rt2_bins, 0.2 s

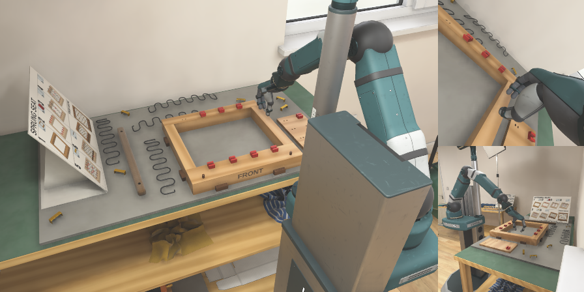R 39 626 98, 0 0 -100, 0 100 0, 33, tips 15 23 124, 21 71 125, 4 71 125. Base. Camera -531 -417 830, 28 74 -61, 93 -36 -1

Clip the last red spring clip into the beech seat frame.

0 128 128 128 128 128 128 168 128 128 128 128 128 128 128 128 128 170 128 128
